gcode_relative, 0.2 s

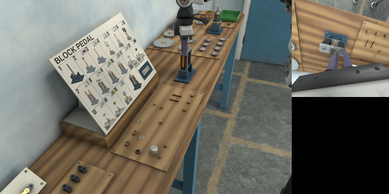R 668 -301 142, 0 -1 -100, -45 89 -1, 16. Camera 354 623 643, 39 -69 -61, -89 -45 -7

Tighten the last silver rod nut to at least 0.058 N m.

G91 G1 X-0.5 Y0.1 Z0.5 A0.0 B0.0 C0.0 S24.2
